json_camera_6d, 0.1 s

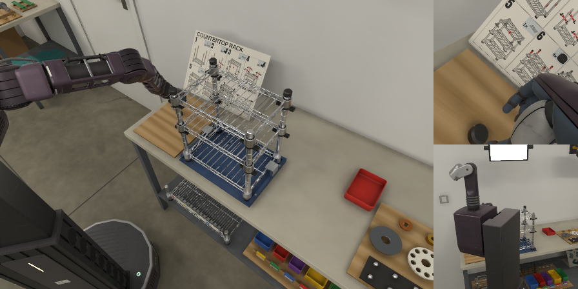R -179 -186 1295, 5 65 76, 63 -61 48, 25, tips 12 14 104, 12 66 106, 5 36 62, -8 34 56, -18 33 50. Base. Camera 934, -6 -64 -76
{"arm": {"position": [-0.179, -0.186, 1.295], "rotation": [-0.774, -0.456, 0.439, 0.631, -0.608, 0.481], "gripper": 0.025, "thumb": [0.012, 0.014, 0.104], "index": [0.012, 0.066, 0.106], "middle": [0.005, 0.036, 0.062], "ring": [-0.008, 0.034, 0.056], "little": [-0.018, 0.033, 0.050]}, "base": [0.000, 0.000, 0.000]}

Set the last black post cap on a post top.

{"arm": {"position": [-0.179, -0.177, 1.307], "rotation": [-0.774, -0.451, 0.445, 0.630, -0.614, 0.475], "gripper": 0.025, "thumb": [0.012, 0.014, 0.105], "index": [0.012, 0.065, 0.106], "middle": [0.005, 0.036, 0.062], "ring": [-0.009, 0.034, 0.055], "little": [-0.018, 0.033, 0.049]}, "base": [0.000, 0.000, 0.000]}
